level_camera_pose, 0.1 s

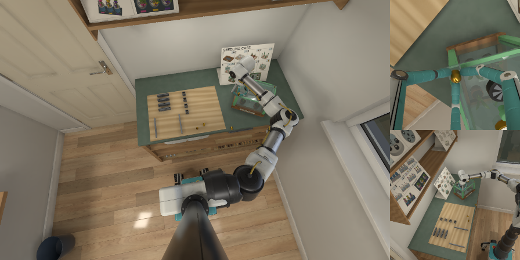R 314 969 654, 11 99 1, 90 -11 42, 18, tips 0 -14 197, 14 9 197, -13 9 197. Base. Camera 1160, 0 93 36, 100 0 0
R578742413511599501590489542018t500500500i500500500m500500500 B500500500

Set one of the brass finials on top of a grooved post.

R578741414511599501590489542023t500496501i502501501m497501501
